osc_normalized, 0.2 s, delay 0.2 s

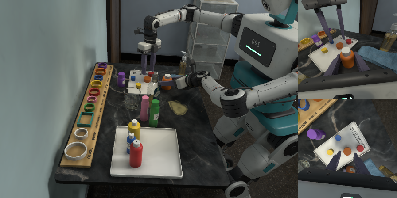R 472 -364 70, 0 0 -100, -86 -51 0, 52. L 389 -289 35, 39 -79 -47, -90 -44 0, 54. Base. Camera 848 784 710, -27 -78 -56, -96 28 7

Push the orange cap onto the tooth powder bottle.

[0.000, 0.000, -0.022, 0.000, 0.000, 0.000, 0.19, -0.011, 0.022, 0.013, 0.000, 0.000, 0.000, 0.02, 0.000, 0.000, 0.000]
